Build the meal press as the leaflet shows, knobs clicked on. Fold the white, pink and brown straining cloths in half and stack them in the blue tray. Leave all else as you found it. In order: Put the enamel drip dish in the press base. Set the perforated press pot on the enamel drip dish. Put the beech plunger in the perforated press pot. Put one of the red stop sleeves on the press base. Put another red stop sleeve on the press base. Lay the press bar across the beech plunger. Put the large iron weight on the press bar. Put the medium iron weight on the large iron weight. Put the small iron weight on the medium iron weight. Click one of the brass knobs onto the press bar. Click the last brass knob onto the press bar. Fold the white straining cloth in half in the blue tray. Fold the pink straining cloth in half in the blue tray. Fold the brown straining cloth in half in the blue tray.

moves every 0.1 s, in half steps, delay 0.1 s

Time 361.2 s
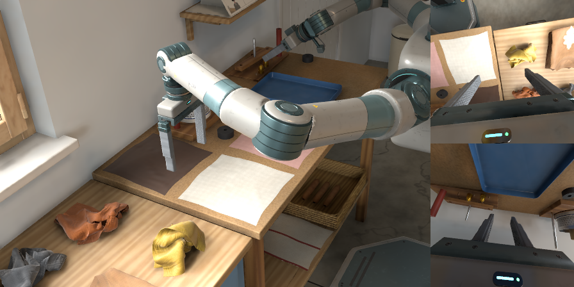C533 R535716733434562543445500417049e652666748 L467696537500600500448500415128e523642474

R583512624500508500500
R581510623500508500500
R581510625500508500500
R581510625500510500500
R578510626500510500500
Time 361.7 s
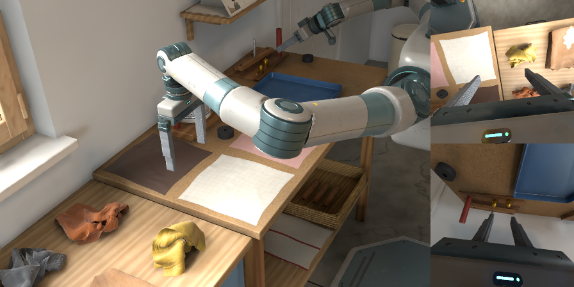C533 R550718757437562546441500419049e675668748 L467696537500600500448500415128e523640474

R571510629
R548514632502508501500
R518518632
R481520624e463498506 Le499498504
R451520613500504500500
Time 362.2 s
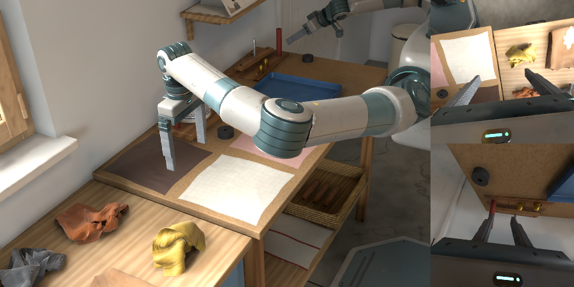C533 R562721782439562550437500423049e688670747 L467695537500600500448500415128e523640474

R438516593
R437514576
R447510556
R459506540
R474504524
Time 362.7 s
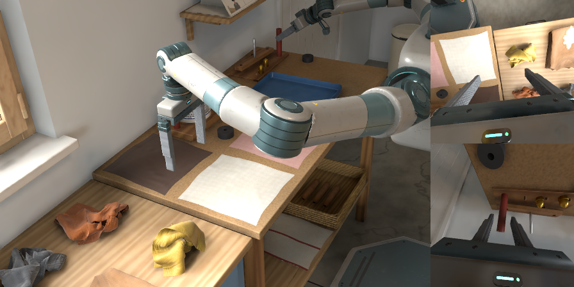C533 R552725801440562550436499424049e675670748 L467696537500600500448500415128e523640474

hold
hold
hold
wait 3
R499498498
R499498496
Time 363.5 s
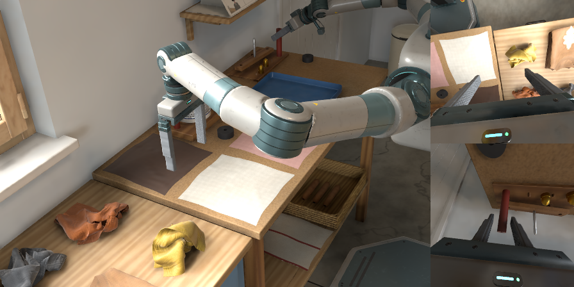C533 R549725804440562551435500424049e671670749 L467695537500600500448500415128e523640474

R499498496
hold
R501498498
hold
hold
R502498499500500500491
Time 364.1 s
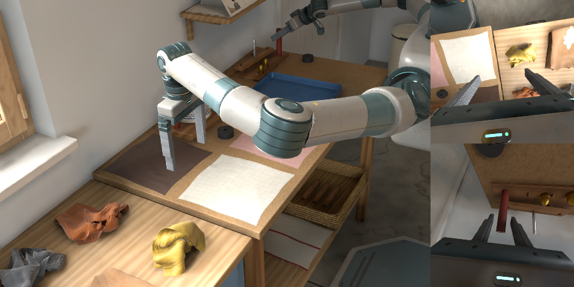C533 R548725804440562551435500424049e670670749 L467695537500600500448500415128e523640474

hold
R502498499500500500491
hold
R500498500500500500491
hold
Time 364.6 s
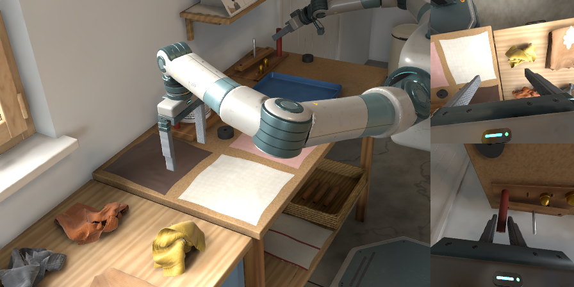C533 R548726804440562551435500424031e670670749 L467695537500600500448500415128e523640474

R501498498500500500491
hold
R502498499
hold
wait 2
R502482499
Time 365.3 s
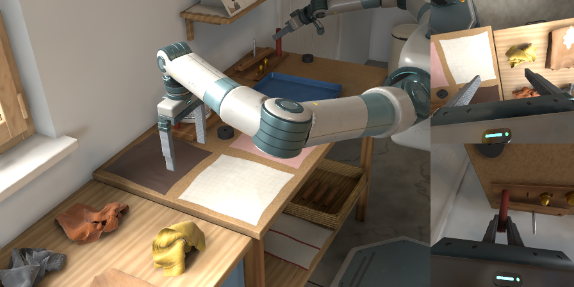C533 R548726804440562550435500424023e670670749 L467695537500600500448500415128e523640474

R502462499
R502432494
R504414487
R508408459e513464498
R515416427
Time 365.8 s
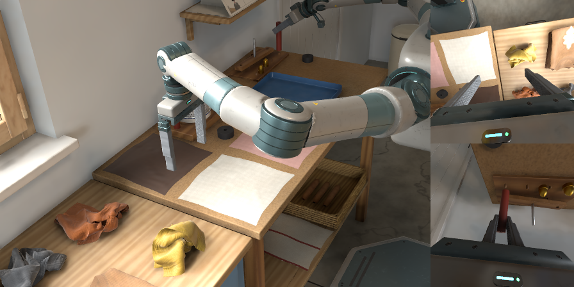C533 R548716803440562550435500424023e671667749 L467695537500600500448500415128e523640474

R521432398
R523444382
R523452376
R520456371
R512456370
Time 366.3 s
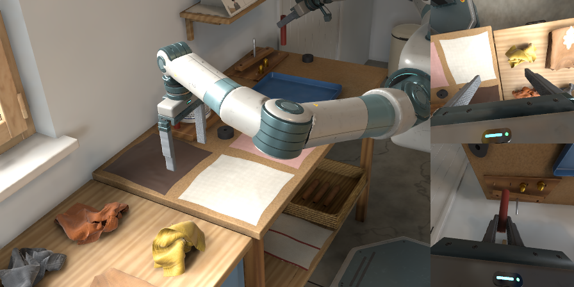C533 R552704783440562551435500424023e677663748 L467695537500600500448500415128e523641474

R504456368500502500500
R491456371e458470501
R479456371500504500500
R465456376500506500500
R456458377500506500500
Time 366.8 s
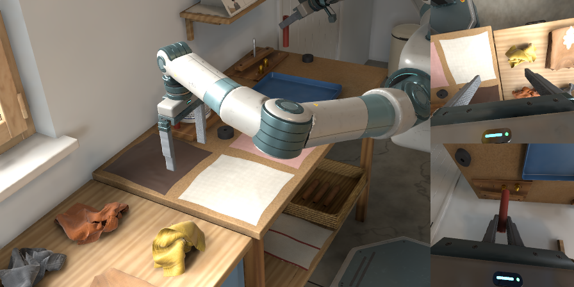C533 R551696758441562552434500425023e673659748 L467695537500600500448500415128e523641474

R451458380500508500500
R449458381500508500500
R449456381500508500500e370446473
R447456381500508500500e370444467
R449458381500508500500e367442456
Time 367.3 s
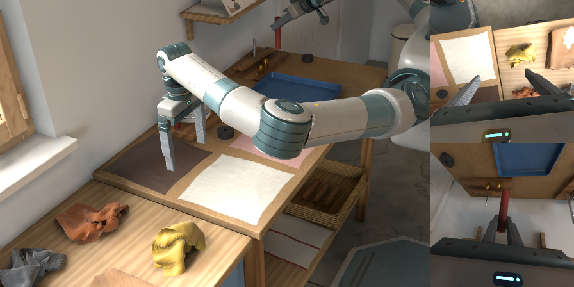C533 R540687735444562555430500428023e651650746 L467696537500600500448500415128e523641474

R448458383500508500500
R448458383
R448458383500506500500
R446458383500508500500
R444458384499508502500e379450415
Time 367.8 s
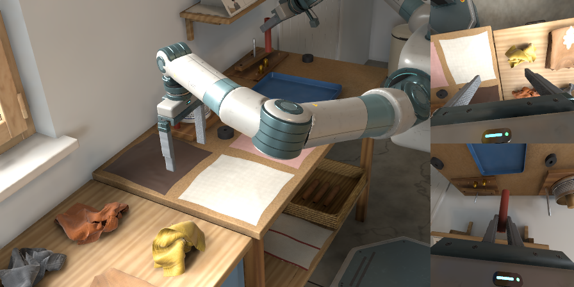C533 R529680712447562557427500432023e626639736 L467696537500600500448500415128e523641474

R436462388499510502500e387432401
R431466393499512502500e394428391
R423470399500514500500e400422378
R415476405500514500500e399442373
R406482415500516500500e399466373
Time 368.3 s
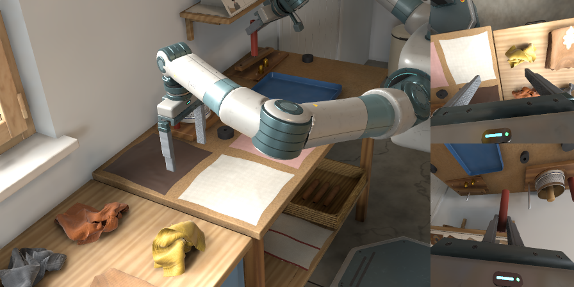C533 R515673691452562562421500438023e604626717 L467696537500600500448500415128e523641474

R397488423499518502500
R389492437499518502500
R385494457501518502500
R385498494501514502500
R391500533501510502500
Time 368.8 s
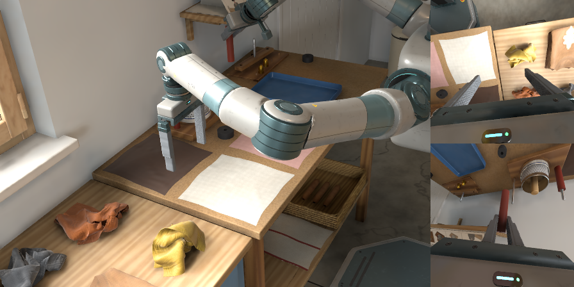C533 R494671678460562567414500449023e585623693 L467696537500600500448500415128e523641474

R404502568
R416500588
R433504589
R446506580
R465514559
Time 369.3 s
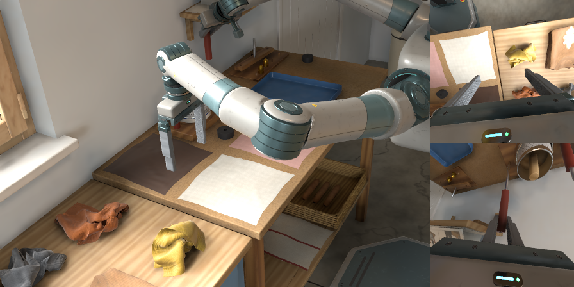C533 R476672690462562569412500452023e577629685 L467696537500600500448500415128e523641474

R479522536
R493520519
hold
hold
hold
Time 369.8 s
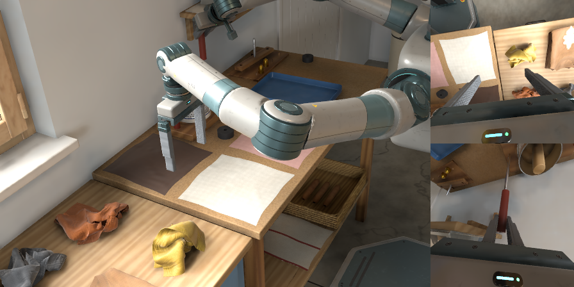C533 R472676696462562569413500451023e575633686 L467696537500600500448500415128e523641474

hold
hold
hold
R505498504
hold
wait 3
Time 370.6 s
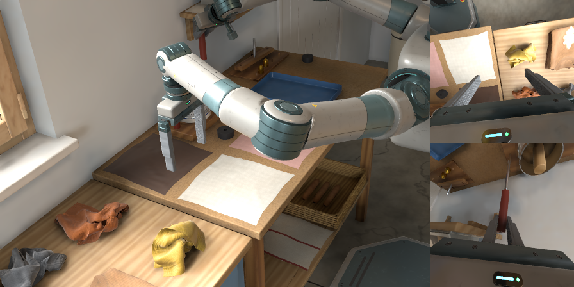C533 R472676696462562569413500451023e576633686 L467696537500600500448500415128e523641474

R504498501
R504502501
R503506503
R503512503
R503514503
R504514501
R504512499
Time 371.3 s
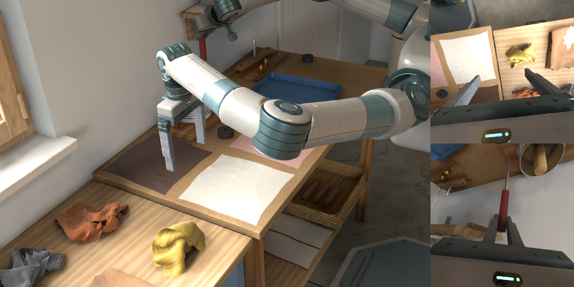C533 R472678696462562569413500451023e576634687 L467696537500600500448500415128e523641474

R504512499
R504514501
R504514501
R504514501
R504514501
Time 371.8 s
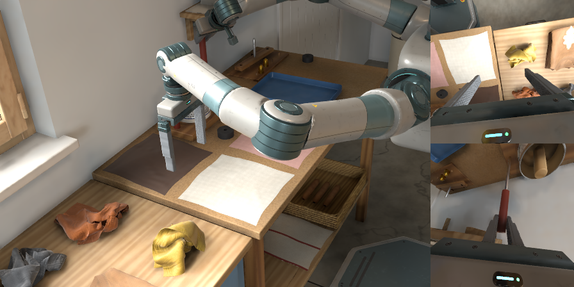C533 R472681696462562569413500451023e575635687 L467696537500600500448500415128e523641474

R504514501
R504514501
R504514501
R504514501
R504514501
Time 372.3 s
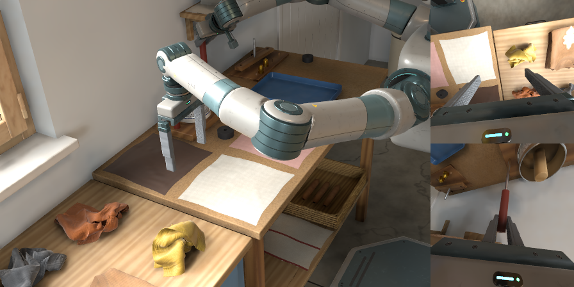C533 R472684696462562569413500451023e575637688 L467696537500600500448500415128e523641474

R504514501
R504512501
R504512501
R504512501
R504514501
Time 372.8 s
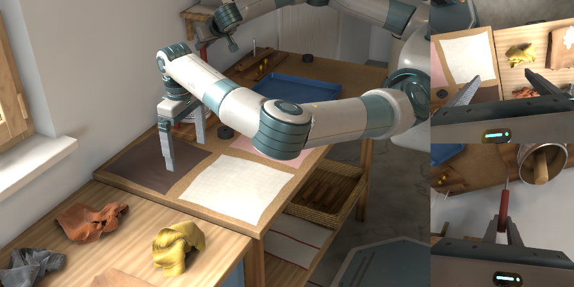C533 R472687696461562569413500451023e575638688 L467696537500600500448500415128e523641474

R504514501
R504514501
R504514501
R504514501
R504514501
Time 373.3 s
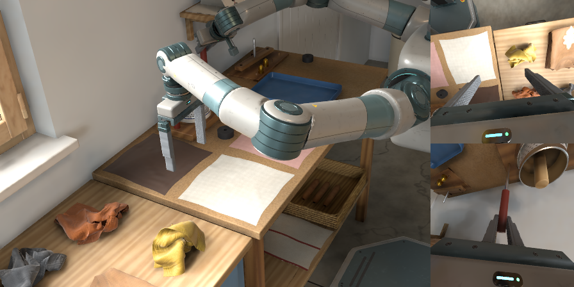C533 R472690696462562569413500451023e574640689 L467696537500600500448500415128e523641474

R504514501
R504514501
R504514501
R504514501
R504514501
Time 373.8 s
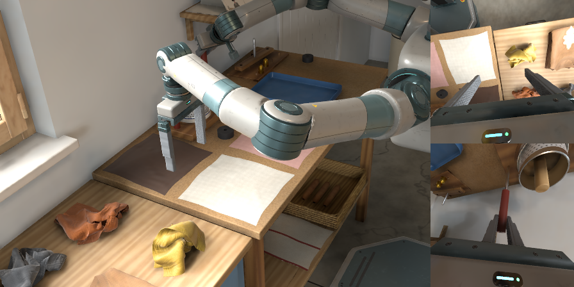C533 R472693696462562569413500451023e574641689 L467696537500600500448500415128e523641474

R504514501
R502514501
R502514501
R504514501
R504514501
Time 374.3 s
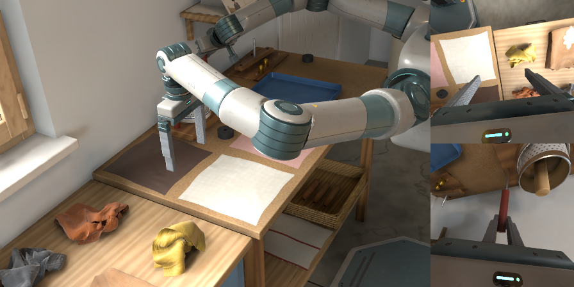C533 R472696696462562569413500451023e574643689 L467696537500600500448500415128e523641474

R504514501
R504514501
R504514501
R504512501
R504512501
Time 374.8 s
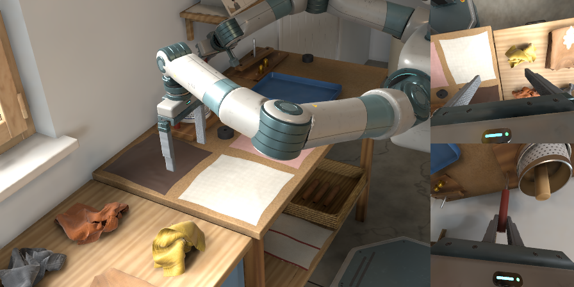C533 R472699696462562569413500451023e573645690 L467696537500600500448500415128e523641474

R504512501
R504514501
R502514501
R502514501
R502514501
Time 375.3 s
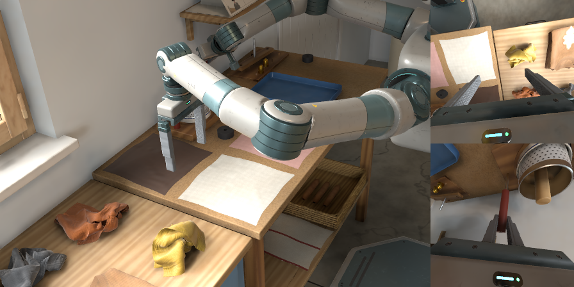C533 R472702696462562569413500451023e573646690 L467696537500600500448500415128e523641474

R504514501
R504514501
R504514501
R504514501
R504514501
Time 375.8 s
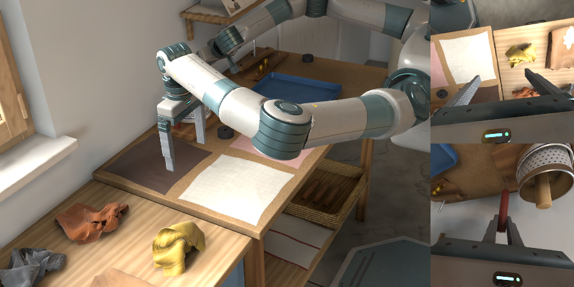C533 R472706696462562569413500451023e572648690 L467696537500600500448500415128e523641474

R504514499
R504514499
R504514501
R502514501
R502514501
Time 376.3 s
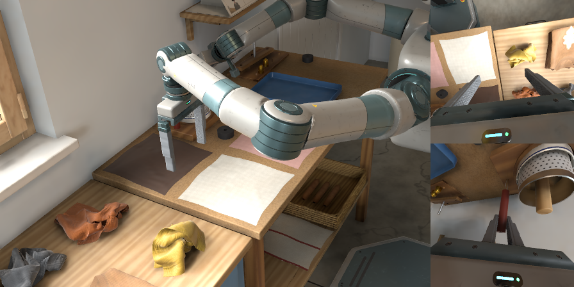C533 R472709696462562569413500451023e572650690 L467696537500600500448500415128e523641474

R502514501
R504512501
R504512501
R504512501
R504514501
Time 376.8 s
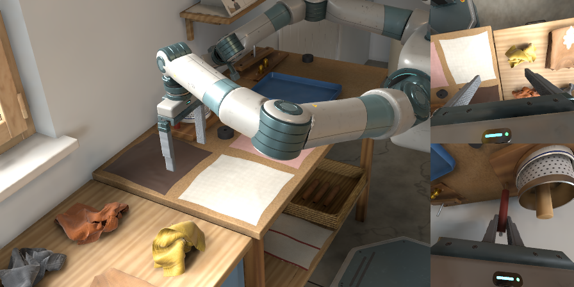C533 R472712696462562569413500451023e572652690 L467696537500600500448500415128e523641474

R504514501
R502514501
R502514501
R504514499
R504514499
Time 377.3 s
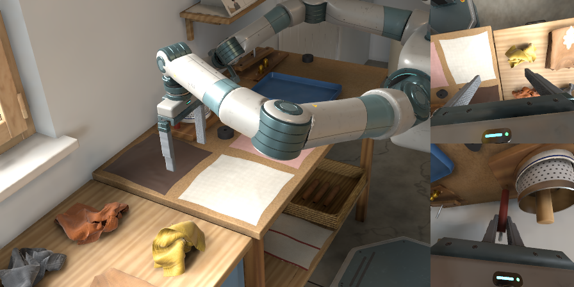C533 R472715696462562569413500451023e571653690 L467696537500600500448500415128e523641474

R504514499
R504514501
R502512501
R502512501
R502512501
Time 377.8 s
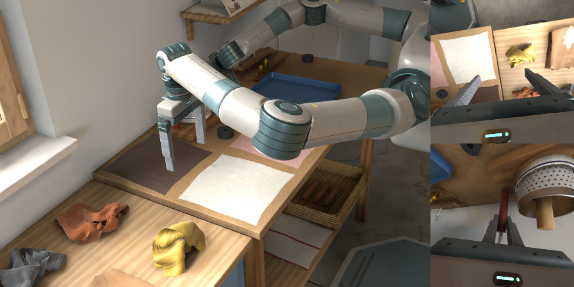C533 R472718696462562569413500451023e571655690 L467696537500600500448500415128e523641474

R504512501
R504508501
hold
hold
hold
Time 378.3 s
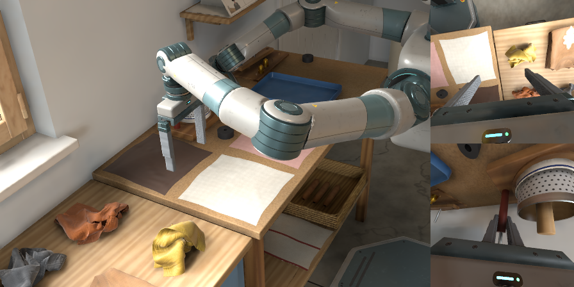C533 R472720696462562569413500451023e571657690 L467696537500600500448500415128e523641474

R504498501500500500516
hold
hold
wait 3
R510492486
R519484470
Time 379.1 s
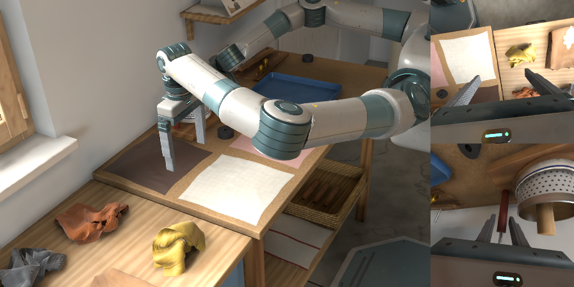C533 R472721696462562569413500451039e571657690 L467696537500600500448500415128e523641474

R532472447
R546462434
R569462449500496500500
R591468478498490499500e538464557
R604480523498486499500e562470595
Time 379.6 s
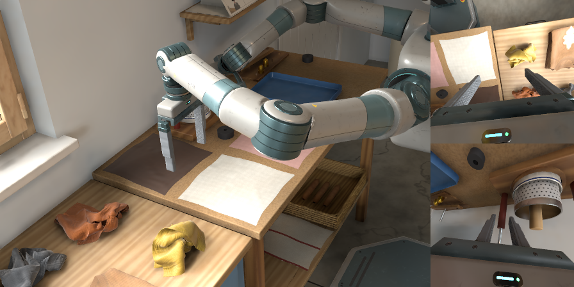C533 R478716687461562568413500451039e571652689 L467696537500600500448500415128e523641474

R608490558498482499500
R609498579498480499500
R606502588499478498500
R604506594499480498500
R601510599499482498500
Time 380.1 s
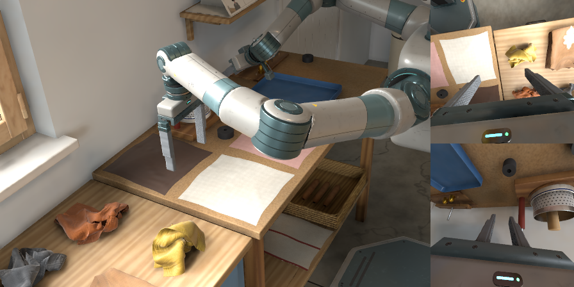C533 R498714696453562563420499441039e587646711 L467696537500600500448500415128e523641474

R593512605499482498500
R587514610499484498500
R580516614499486498500
R573518616498488499500
R565520621500488500500
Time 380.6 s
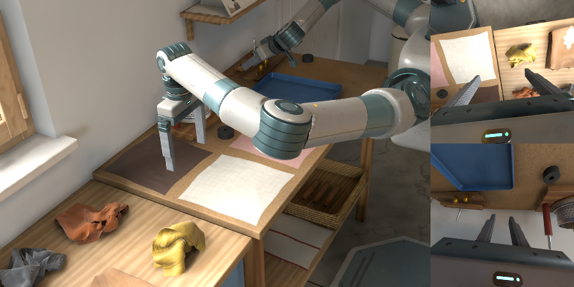C533 R515716716447563556427500431039e612646731 L467696537500600500448500415128e523641474

R562522624500490500500
R560522625500490500500e623522550
R560522625498490499500
R560520625498490499500
R557522627500490500500
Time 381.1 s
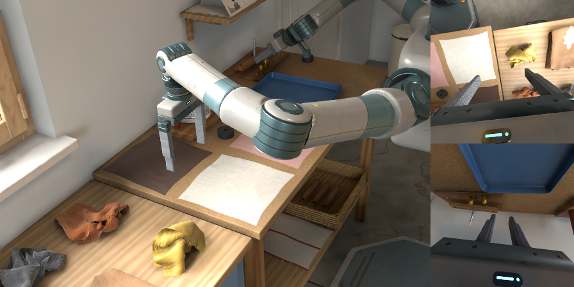C533 R527721740443564552433500426039e637651743 L467696537500600500448500415128e523641474

R551522629500490500500
R542526629500490500500e579522514
R518530628500492500500
R491532626500494500500
R461536614
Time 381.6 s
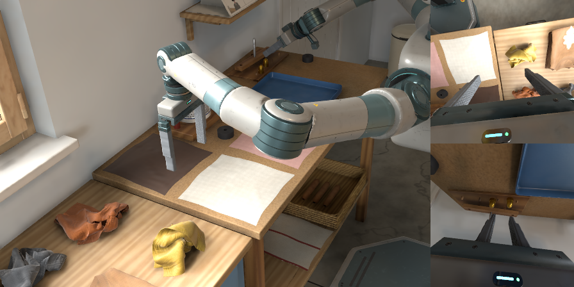C533 R536726765440564547438500422039e656655747 L467695537500600500448500415128e523641474

R440536601500498500500
R433532581
R435526567
R446520549e431510487
R459514536e441506487
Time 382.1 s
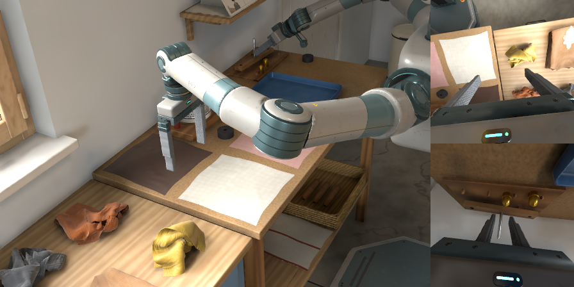C533 R526733785439565546440500420039e647659747 L467696537500600500448500415128e523641474

R476508520
hold
R497500503
hold
hold
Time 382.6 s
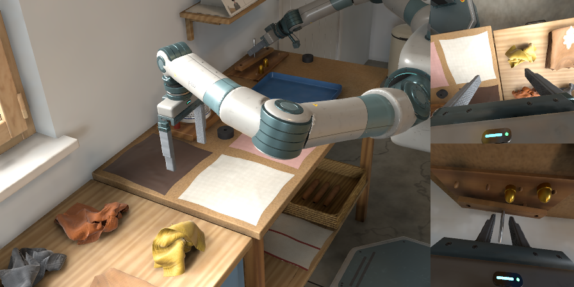C533 R521735789439564546440500420039e640659745 L467695537500600500448500415128e523641474

hold
hold
R501498498
hold
hold
R501498498
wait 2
R502498499500500500461
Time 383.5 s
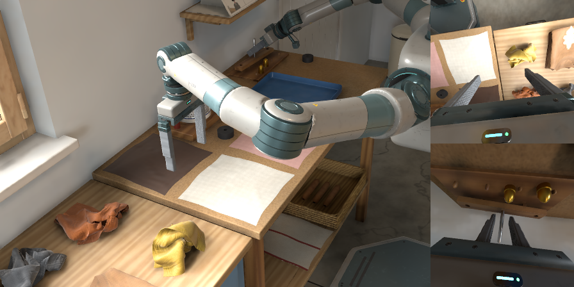C533 R520735789439564546439500420039e640659745 L467696537500600500448500415128e523641474

hold
hold
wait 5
R502482501
R502464499
R506436493
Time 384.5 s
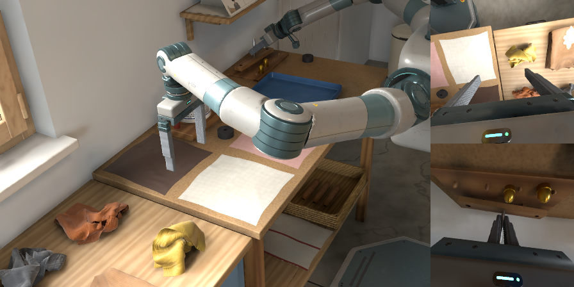C533 R520735789439565546440500420009e640659745 L467696537500600500448500415128e523641474

R516420482e528478504
R533420457
R550432433
R564446414
R572456402
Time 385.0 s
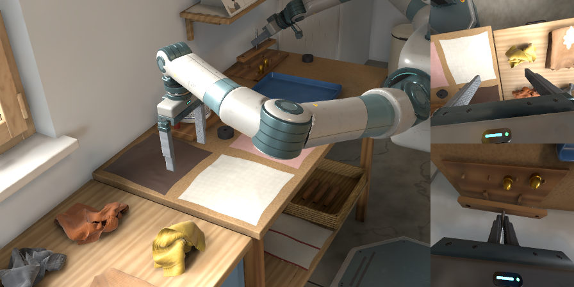C533 R524722784439564546439500421009e647654746 L467696537500600500448500415128e523641474

R573460396
R572462394
R560460390e544480500
R546460384500498500500
R522456379500496500500
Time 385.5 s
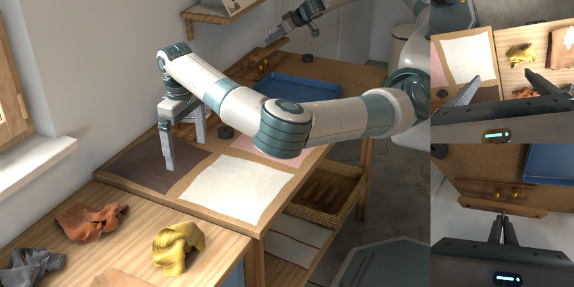C533 R537714765439564546439500420009e660652747 L467695537500600500448500415128e523641474

R502456378500496500500
R481454378500494500500
R468454381e428458484
R459454382500494500500e415450476
R454452383500494500500
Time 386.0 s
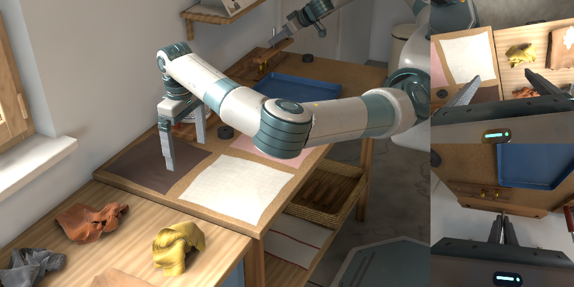C533 R537706741438564545442500419009e655646745 L467695537500600500448500415128e523641474

R454454383500494500500
R454454383500494500500
R454452383499492502500
R454452385e409454453
R454454385499492502500e409452447
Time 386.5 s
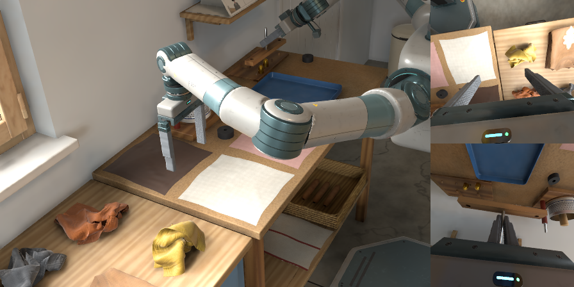C533 R528697719436564543445500417009e638637739 L467696537500600500448500415128e523641474

R451456386500494500500
R447458387500494500500
R440460389500494500500
R433466393
R425472399
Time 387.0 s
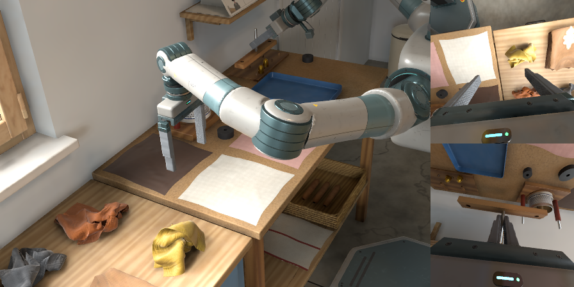C533 R517689697435564540448500415009e620628729 L467696537500600500448500415128e523641474

R417478404499498502500e400482420
R410482408
R406484413499498502500
R403488418
R397490425
